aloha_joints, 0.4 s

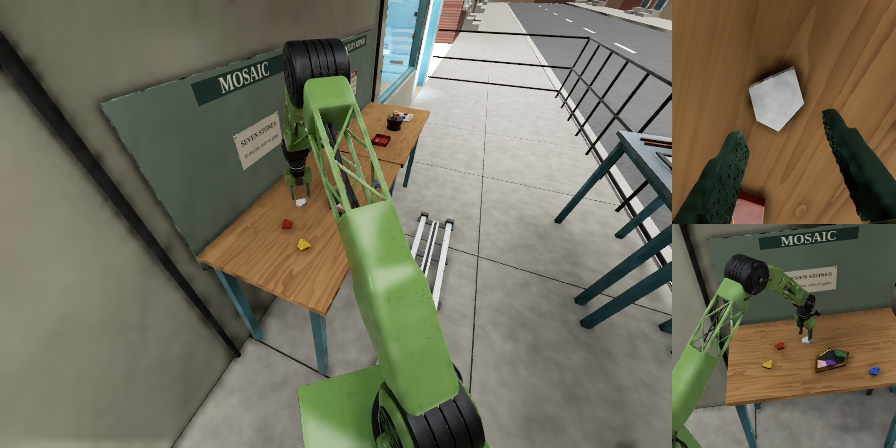R joints -7 50 90 0 40 9, 943 113 903, 0 0 -100, -3 -100 0, 60. Torso joints 685. Base. Head -14 44. Camera 20 176 1610, 70 -17 -70, -24 -97 0
[-0.127, 0.879, 1.571, -0.005, 0.691, 0.162, 0.58, 0.685, 0.000, 0.000, 0.000, -0.243, 0.769]

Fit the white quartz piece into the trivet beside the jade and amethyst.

[-0.128, 0.884, 1.566, 0.002, 0.694, 0.167, 0.58, 0.685, 0.000, 0.000, 0.000, -0.244, 0.769]
